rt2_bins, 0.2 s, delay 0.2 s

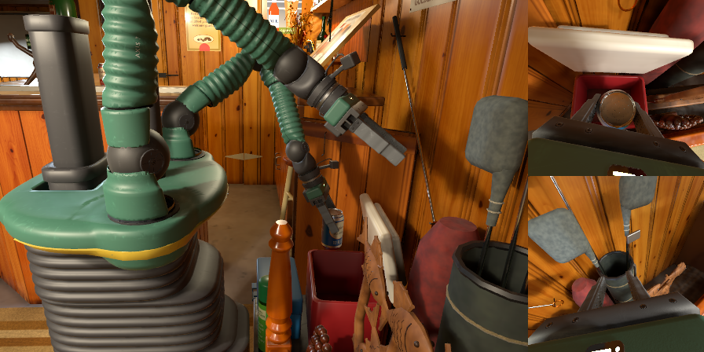R 536 -205 1078, 74 -34 -58, -42 -91 0, 44. L 530 165 749, 47 -16 -87, -32 -95 0, 66. Base. Camera 270 -825 1246, 3 95 -32, 100 -3 1

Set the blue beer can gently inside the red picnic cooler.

0 128 128 128 128 128 128 153 128 128 128 128 128 128 126 128 128 128
